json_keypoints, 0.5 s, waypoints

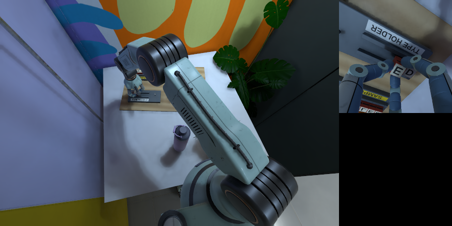R 575 282 812, 7 -1 -100, 27 96 1, 17, tips 0 -11 145, 17 9 147, -17 9 147. Base. Head -12 63. Camera 30 196 1545, 44 -9 -89, -21 -98 0
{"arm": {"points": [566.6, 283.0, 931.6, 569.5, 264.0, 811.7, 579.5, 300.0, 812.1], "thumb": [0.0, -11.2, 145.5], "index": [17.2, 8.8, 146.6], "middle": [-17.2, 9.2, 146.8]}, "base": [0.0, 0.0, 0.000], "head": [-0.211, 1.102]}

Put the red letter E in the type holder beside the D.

{"arm": {"points": [574.2, 281.6, 924.3, 571.0, 271.4, 804.3, 577.1, 293.2, 804.4], "thumb": [0.0, -5.1, 142.5], "index": [0.4, 4.6, 138.8], "middle": [-0.3, 3.7, 138.8]}, "base": [-0.1, 0.0, 0.000]}
